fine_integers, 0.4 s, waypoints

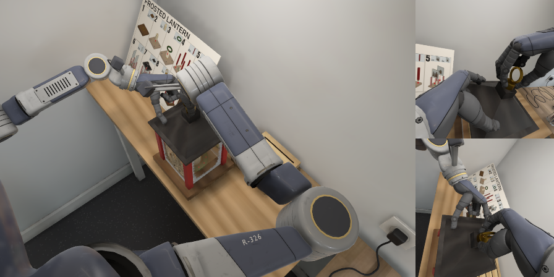R 480 57 297, 0 0 -100, 65 76 0, 16, tips 12 30 124, 24 60 125, 7 63 126, -10 41 58, -22 40 53. L 486 104 244, -8 -83 -55, -99 15 -8, 96, tips 15 8 123, 24 -103 125, 6 -105 126, -10 -40 66, -22 -39 59. Base. Camera 138 -306 900, 42 36 -83, 67 -74 1
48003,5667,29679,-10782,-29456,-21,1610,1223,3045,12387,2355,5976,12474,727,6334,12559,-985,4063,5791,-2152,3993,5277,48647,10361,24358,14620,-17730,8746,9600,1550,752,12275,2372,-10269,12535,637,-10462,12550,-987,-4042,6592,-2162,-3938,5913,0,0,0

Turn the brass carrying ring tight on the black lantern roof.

48113,5642,29719,-15354,-27383,72,23,2077,5766,11372,2123,4816,12009,527,4734,11859,-985,4163,5591,-2177,4163,5106,48630,10348,24170,14639,-17735,8701,8109,1289,496,12368,2384,-10350,12535,539,-9968,12521,-991,-4051,6527,-2142,-3938,5883,0,-6,0
